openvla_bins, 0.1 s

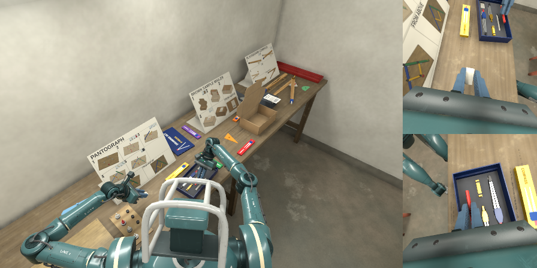R -7 241 1315, -32 92 23, -82 -39 41, 8. L -288 297 1197, 48 27 83, 68 48 -55, 19. Base. Camera 1112, 0 -75 -67

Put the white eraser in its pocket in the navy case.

129 133 132 129 129 129 19 128 128 128 128 128 128 35 128 128 128
